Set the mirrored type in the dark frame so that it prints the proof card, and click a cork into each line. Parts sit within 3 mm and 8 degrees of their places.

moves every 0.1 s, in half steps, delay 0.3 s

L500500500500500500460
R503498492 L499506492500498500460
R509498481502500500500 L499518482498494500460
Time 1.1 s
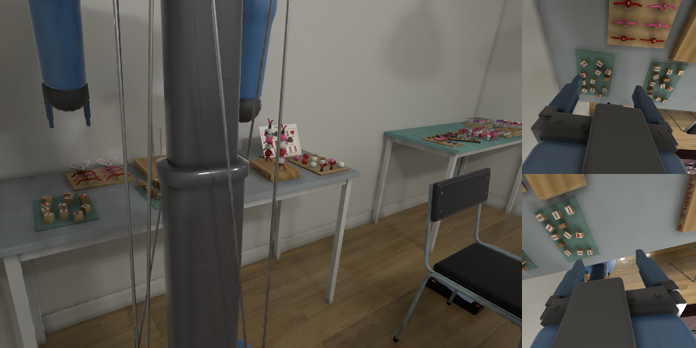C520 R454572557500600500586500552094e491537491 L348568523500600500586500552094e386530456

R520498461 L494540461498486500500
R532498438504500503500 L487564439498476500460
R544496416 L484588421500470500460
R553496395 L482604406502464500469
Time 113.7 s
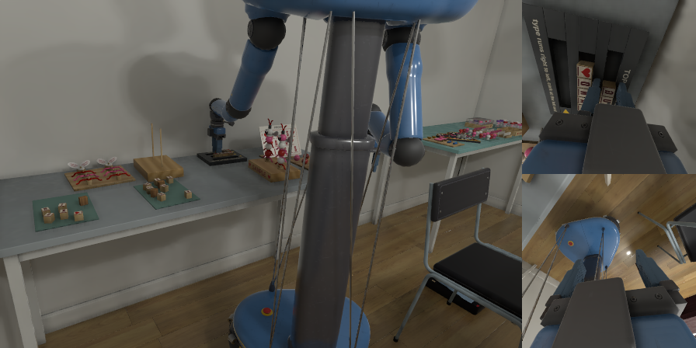C520 R608609577500600500600500509094e616565499 L450623661500600500446500584032e481554588

L473448417500528500500
L462458393500538500500
L458472378500542500500
L458484370502544502500
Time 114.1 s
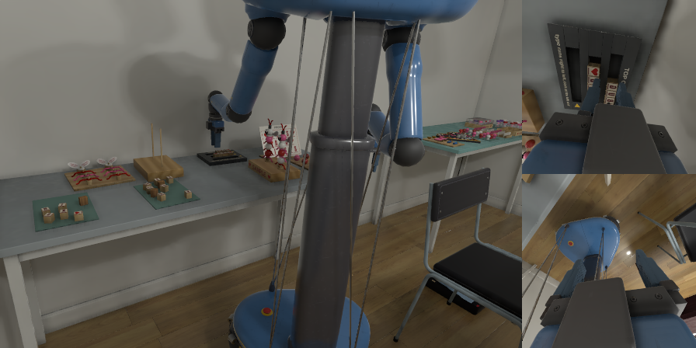C520 R608609577500600500600500509094e616565499 L448611653500600500454500589032e482561578

L456492370503546505500
L454496369503548507500
L452498369503548509500
L452500369501546508500
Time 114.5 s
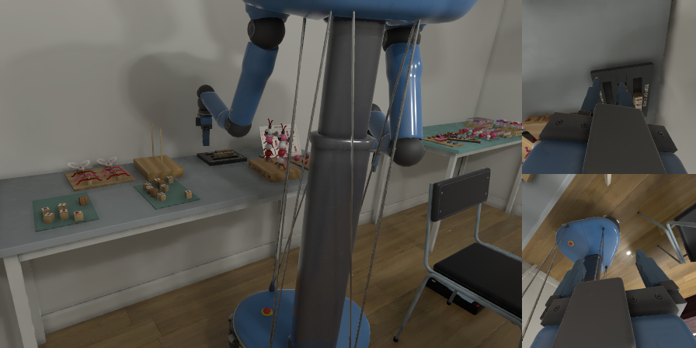C520 R608609577500600500600500509094e616565499 L439606626499600503485497599032e484570559

L452498369496546510500
L452496369496546510500
L453496371494546509500
L454496369493544509500
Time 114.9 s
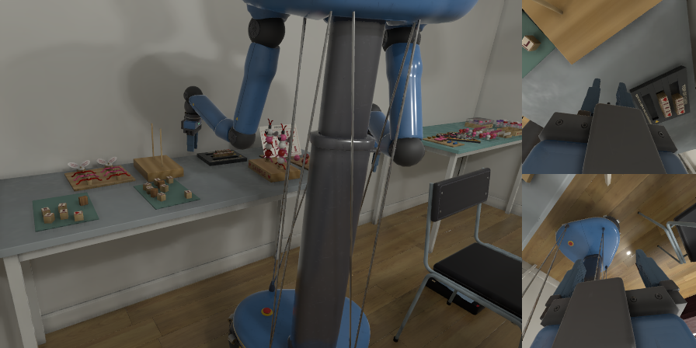C520 R608609577500600500600500509094e616565499 L428605597494600506521495598032e490574544

L454500367491544507500
L457508372490544502500
L461516376488542496500
L465524389489536492500
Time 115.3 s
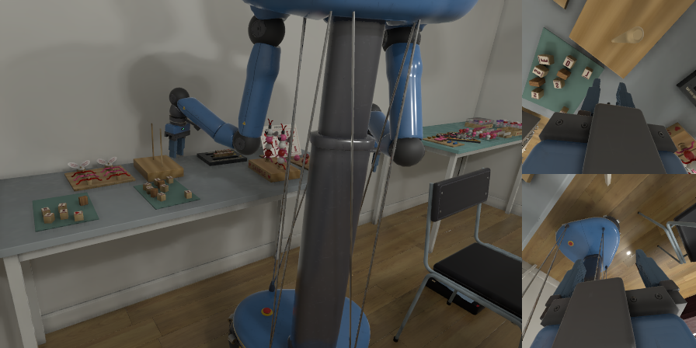C520 R608609577500600500600500509094e616565499 L418604568490599506553501585032e493575536

L470532406491530491500
L479538430495524491500
L485542451497518491500
L491538468499512494500
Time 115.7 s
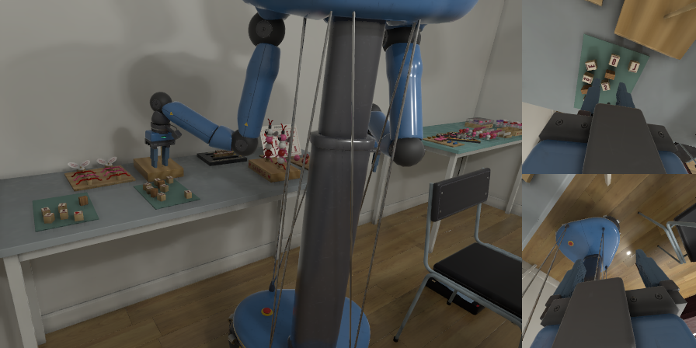C520 R608609577500600500600500509094e616565499 L410608543494600501576503565032e488575534

L496530485498506498500
L499518496
hold
hold
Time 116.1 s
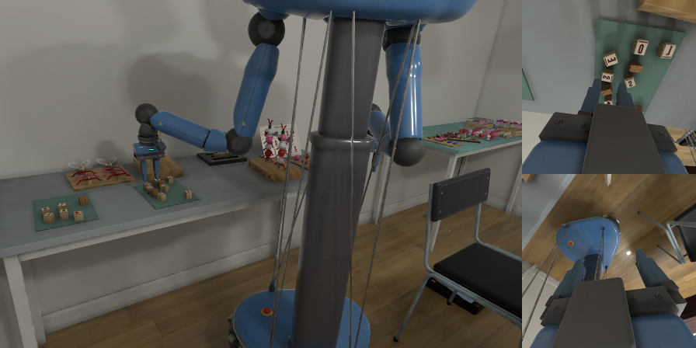C520 R608609577500600500600500509094e616565499 L408616533500600501583499555032e486574532

hold
hold
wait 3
L500514500
L500530500
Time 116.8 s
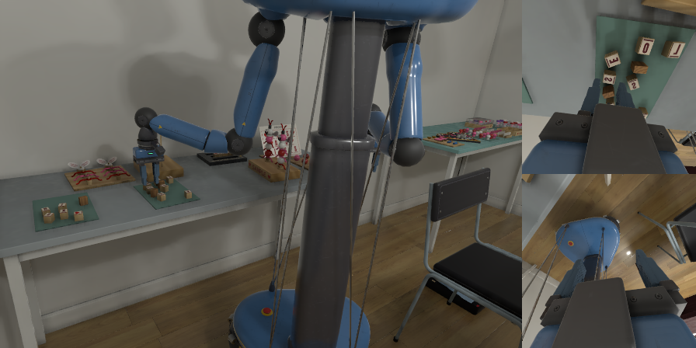C520 R608609577500600500600500509094e616565499 L407618533500600500583500555032e486574532

L500532500
L500526500
L500516500
hold
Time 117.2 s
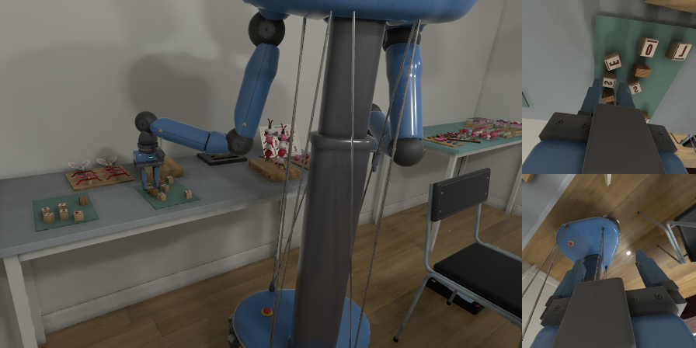C520 R608609577500600500600500509094e616565499 L407623533500600500583500555032e487575532

hold
hold
L500498500500500500486
hold
hold
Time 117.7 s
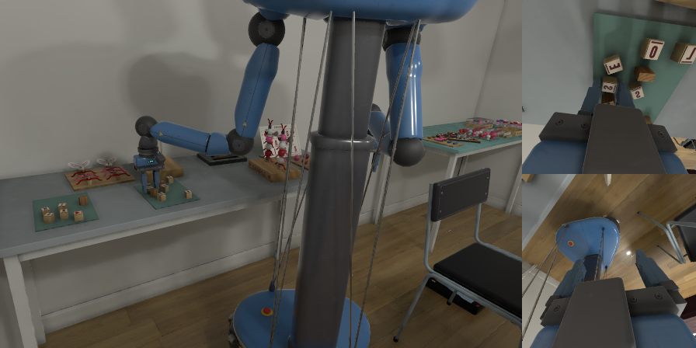C520 R608609577500600500600500509094e616565499 L407625533500600500583500555032e487575532

hold
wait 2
L500492500
L500478500500500500494
L503458509500504500500
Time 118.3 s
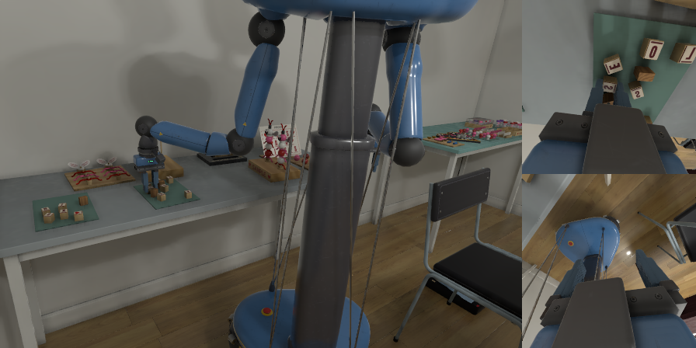C520 R608609577500600500600500509094e616565499 L407625533500600500583500555023e487575532

L510442524500510500500
L518438551501520504500
L525446587501532508500
L532458616500542510500
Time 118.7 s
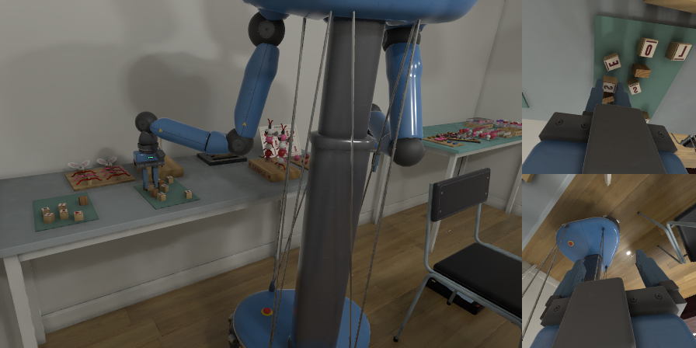C520 R608609577500600500600500509094e616565499 L408618534500600500585500553023e487575533

L538470633503548509500
L543482640503552507500
L545490641504554503500
L545494641502552500500
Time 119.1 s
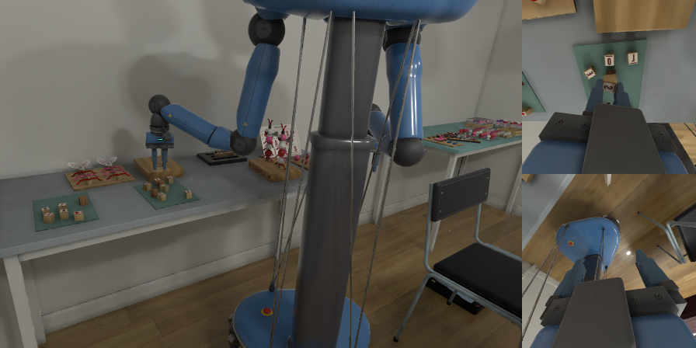C520 R608609577500600500600500509094e616565499 L414607555493600501595506529023e491575536

L542496642500552498500
L540496644498552498500
L540494644499550496500
L544496643497552495500
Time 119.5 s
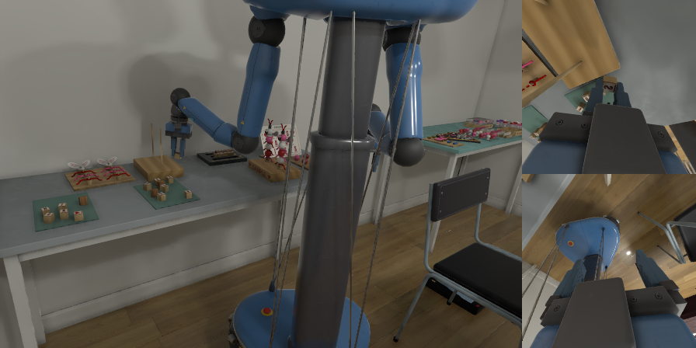C520 R608609577500600500600500509094e616565499 L424605587492600504599508489023e489574544

L547500641495552495500
L547504637493552493500
L544510630495550495500
L536516617498542498500
